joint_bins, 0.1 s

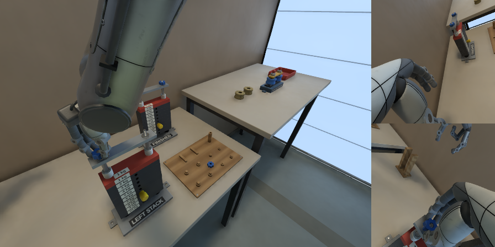R joints 165 24 -128 127 134 2 38, 433 136 306, -2 0 -100, 57 82 -1, 20, tips 15 30 134, 26 65 136, 7 67 135, -12 47 60. L joints 99 106 -76 119 110 -65 12, 536 419 371, -1 -1 -100, -91 42 1, 62, tips 12 -12 134, 26 -90 135, 7 -90 135, -11 -43 71. Torso joints 618. Base. Head -11 36. Camera 141 -14 572, 79 -16 -59, -19 -98 0

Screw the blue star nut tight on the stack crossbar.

127 128 128 127 128 127 128 12 128 128 128 128 128 128 128 128 128 128 128 128 128 128 128 128 128 128 128 151 128 128 128 128 128 128 128 128 128 128 128 128 128 128 128 128 128 128
